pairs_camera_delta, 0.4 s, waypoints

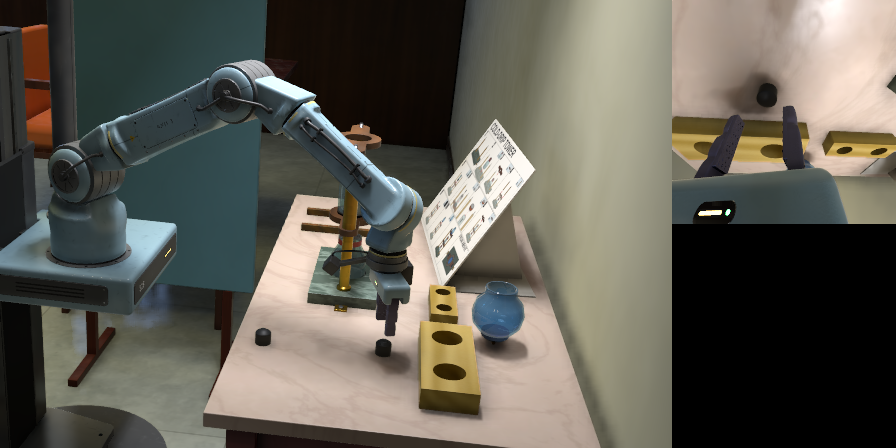R 78 153 1453, -6 94 35, -20 -35 91, 48. Camera 702, 7 -94 -35

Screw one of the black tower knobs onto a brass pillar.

position x=-1 y=+46 z=+7 rotation rx=+0.0 ry=-0.3 rz=+0.6
